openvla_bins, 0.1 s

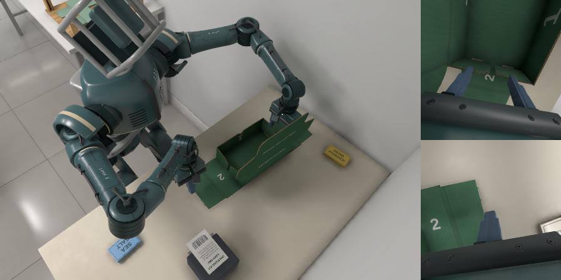R -66 175 1095, 8 77 64, -80 43 -42, 0. L 268 -40 1209, -6 62 78, -61 -64 46, 68. Base. Camera 1046, 3 -57 -82

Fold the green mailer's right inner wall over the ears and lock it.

129 128 128 128 128 128 0 128 128 128 128 128 128 161 128 128 128
